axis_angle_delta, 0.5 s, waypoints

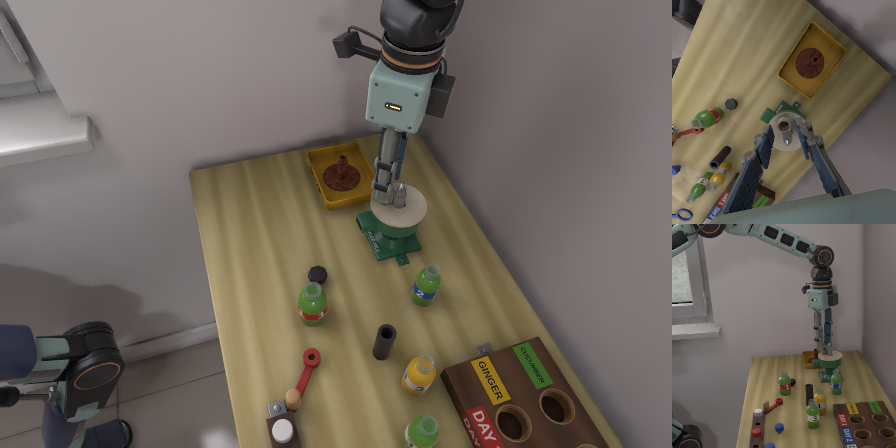R 674 -21 130, 0 -1 -100, 77 64 0, 38. Camera 393 -346 571, 32 52 -79, 88 -48 4

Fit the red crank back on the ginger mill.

position: -6.0 -4.7 4.0; rotation: -0.01 -0.01 -1.00 29.1; gripper: 4.1
